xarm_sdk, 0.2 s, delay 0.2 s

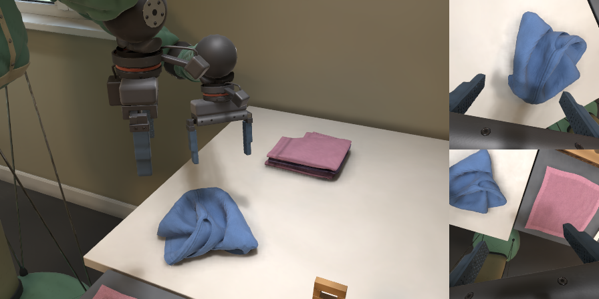R 631 -226 308, -1 0 -100, 38 -93 0, 110. L 678 35 167, 10 -16 -98, -81 -58 1, 110. Base. Camera 904 -763 622, -23 85 -47, 96 26 0
right.set_servo_cartesian([631.2, -226.2, 308.1, -179.7, 0.3, 22.1])
right.set_gripper_position(850)
left.set_servo_cartesian([678.4, 34.5, 167.2, 179.4, -11.1, -54.3])
left.set_gripper_position(850)
base.move(0.0, 0.0, 0.0)

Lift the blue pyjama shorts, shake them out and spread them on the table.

right.set_servo_cartesian([631.1, -225.6, 308.2, -179.8, 0.3, 22.1])
left.set_servo_cartesian([691.6, 65.7, 156.9, 179.4, -13.6, -67.8])
